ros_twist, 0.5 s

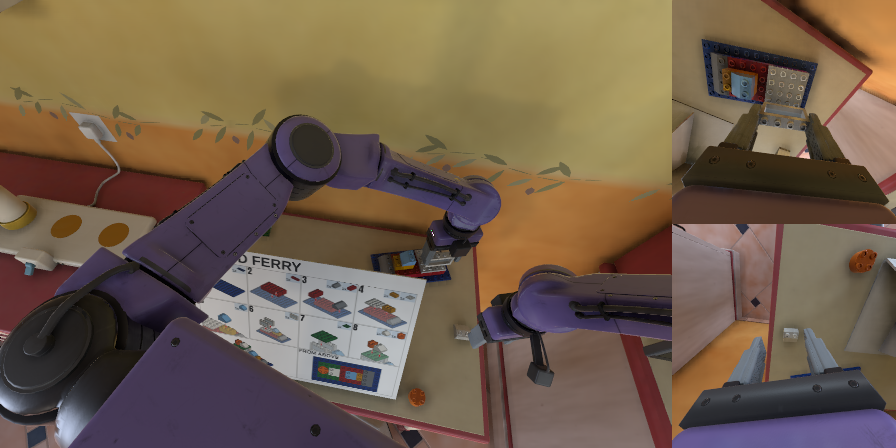R 397 -162 112, 0 0 -100, -56 83 0, 55. L 541 -26 94, -1 0 -100, 57 -82 -1, 63. Base. Camera 115 31 739, 50 26 -82, 46 -89 0

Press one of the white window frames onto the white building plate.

right_twist: {linear: {x: 0.000, y: 0.000, z: 0.000}, angular: {x: 0.00, y: 0.00, z: 0.00}}
right_gripper: {position: 0.055}
left_twist: {linear: {x: 0.000, y: 0.000, z: -0.019}, angular: {x: 0.00, y: 0.00, z: 0.00}}
left_gripper: {position: 0.052}
cmd_vel: {linear: {x: 0.000, y: 0.000}, angular: {z: 0.000}}
